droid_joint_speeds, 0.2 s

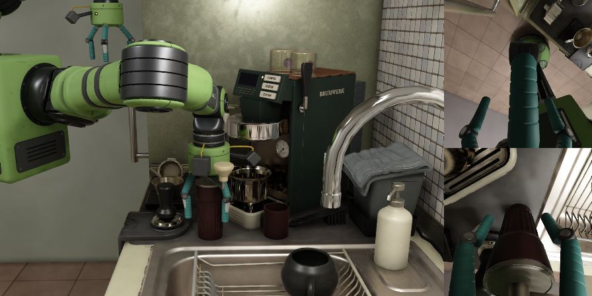R joints 66 124 -80 141 91 -73 -143, 202 -424 54, 0 0 -100, -32 -95 0, 76. L joints 133 8 -98 76 132 -98 69, 413 -20 334, 0 0 -100, 0 -100 0, 102. Torso joints 740. Camera -604 -845 439, 87 42 -26, 44 -90 0

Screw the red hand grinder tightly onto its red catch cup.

[0.00, 0.00, 0.00, -0.01, 0.00, 0.00, -0.01, 0.63, 0.00, 0.00, 0.00, 0.00, 0.00, 0.00, 0.00, 0.00, 0.000]
